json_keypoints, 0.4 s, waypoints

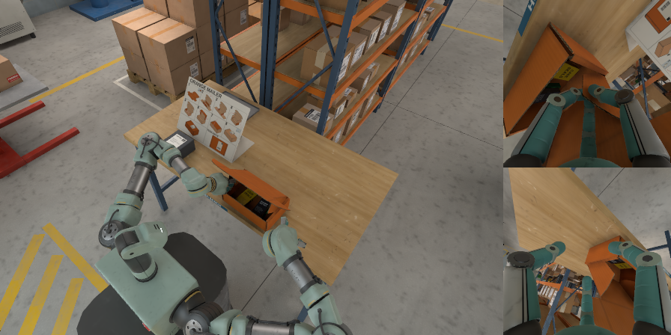R 448 -230 960, 54 15 -83, -24 97 2, 73, tips 0 -45 146, 38 22 147, -39 22 147. L 506 112 929, 73 1 -69, 20 96 22, 0, tips 0 11 146, 0 -5 145, -7 1 145. Base. Camera -33 -445 1952, 50 41 -76, 65 -76 1
{"right": {"points": [382.3, -247.0, 1059.2, 458.6, -274.9, 959.3, 436.6, -184.1, 960.8], "thumb": [0.0, -45.0, 146.3], "index": [38.3, 22.5, 147.1], "middle": [-38.9, 22.2, 146.9]}, "left": {"points": [418.7, 110.5, 1011.5, 508.0, 121.2, 931.3, 504.0, 102.1, 926.9], "thumb": [0.0, 10.6, 146.0], "index": [0.2, -5.2, 144.6], "middle": [-7.1, 0.8, 144.8]}, "base": [0.0, 0.0, 0.000]}

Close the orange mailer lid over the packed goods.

{"right": {"points": [491.9, -304.6, 1091.2, 540.9, -311.5, 972.1, 522.6, -222.3, 996.7], "thumb": [0.0, -45.7, 146.4], "index": [38.7, 22.6, 147.2], "middle": [-39.2, 22.3, 147.0]}, "left": {"points": [420.4, 110.3, 1010.1, 512.8, 139.4, 933.3, 500.6, 82.6, 920.2], "thumb": [0.0, -16.6, 127.9], "index": [-28.8, 16.7, 112.6], "middle": [29.9, 14.8, 108.8]}, "base": [-0.1, -0.1, 0.000]}
